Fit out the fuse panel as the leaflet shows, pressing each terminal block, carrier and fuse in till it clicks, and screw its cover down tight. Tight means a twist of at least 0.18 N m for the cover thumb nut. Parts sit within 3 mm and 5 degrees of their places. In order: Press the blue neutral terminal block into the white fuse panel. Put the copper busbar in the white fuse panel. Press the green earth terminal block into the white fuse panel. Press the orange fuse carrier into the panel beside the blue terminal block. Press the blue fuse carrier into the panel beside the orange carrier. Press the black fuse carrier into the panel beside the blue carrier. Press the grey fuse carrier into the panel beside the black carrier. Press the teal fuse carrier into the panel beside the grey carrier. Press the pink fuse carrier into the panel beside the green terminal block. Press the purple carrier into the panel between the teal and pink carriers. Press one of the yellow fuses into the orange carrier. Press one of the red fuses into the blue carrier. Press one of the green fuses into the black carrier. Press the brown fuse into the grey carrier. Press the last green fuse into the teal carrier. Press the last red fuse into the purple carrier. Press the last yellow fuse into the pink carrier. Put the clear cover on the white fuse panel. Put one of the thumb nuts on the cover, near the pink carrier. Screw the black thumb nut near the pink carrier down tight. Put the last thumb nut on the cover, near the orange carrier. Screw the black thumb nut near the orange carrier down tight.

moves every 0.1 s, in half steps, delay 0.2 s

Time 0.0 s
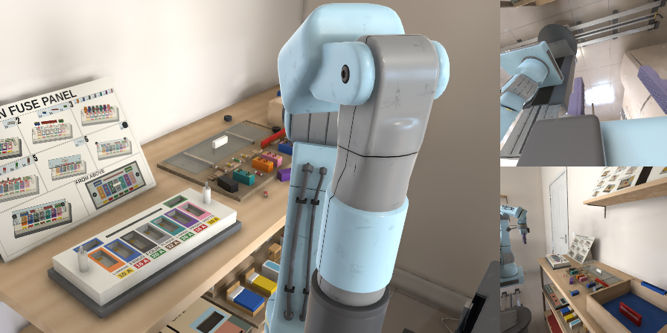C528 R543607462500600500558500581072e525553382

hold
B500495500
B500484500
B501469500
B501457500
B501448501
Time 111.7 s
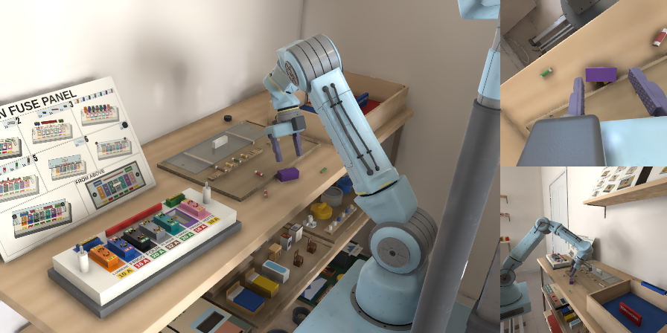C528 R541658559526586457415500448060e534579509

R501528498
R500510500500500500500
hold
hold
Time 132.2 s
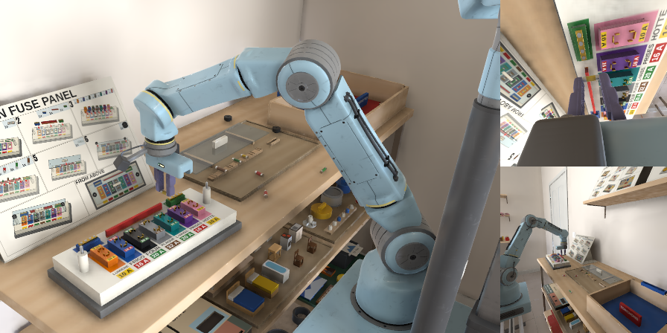C528 R455650488500600500580500439021e527571461

R453490403500502500500
R451490401
R453492401
R455498408498502501500
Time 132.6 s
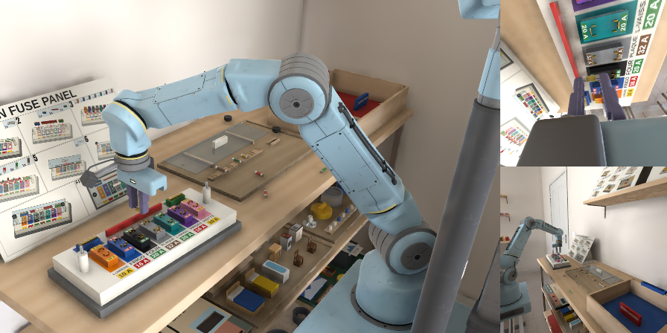C528 R444648466500600501579500438021e522576452

R459508418
R474522451
R490530483500500500500
R499526502
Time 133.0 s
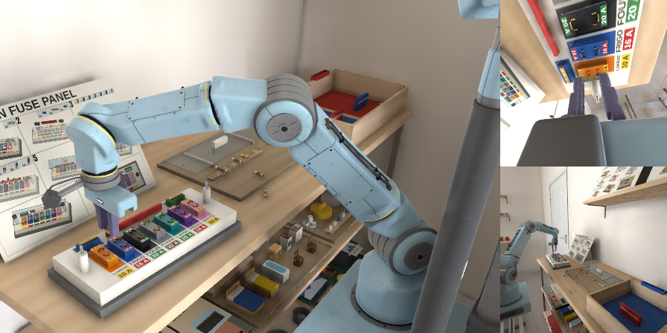C528 R435649447500600500578500438021e515583445

R502518501
R500508500
hold
hold
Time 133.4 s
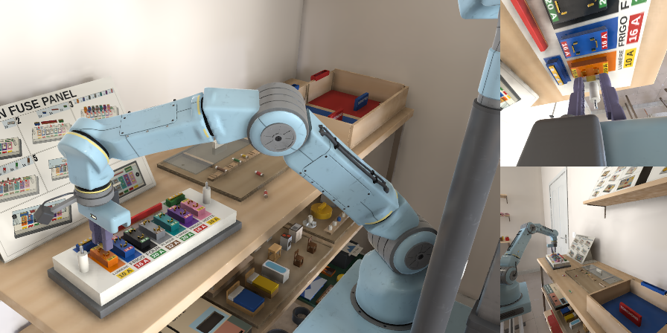C528 R435654446500600500578500437021e515584444

R499502502
R499504504
R499508502
R500510500
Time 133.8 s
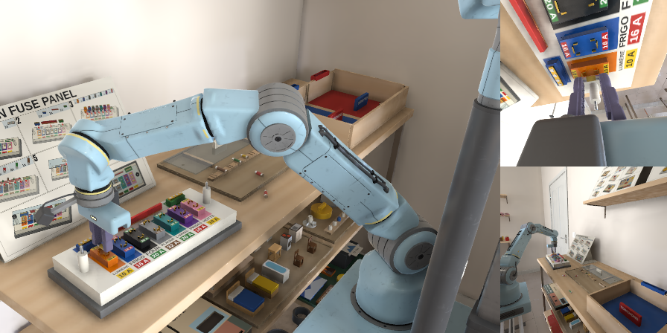C528 R435654446500600500578500437021e515584444

R500510500
R500510500
hold
hold
R502508501
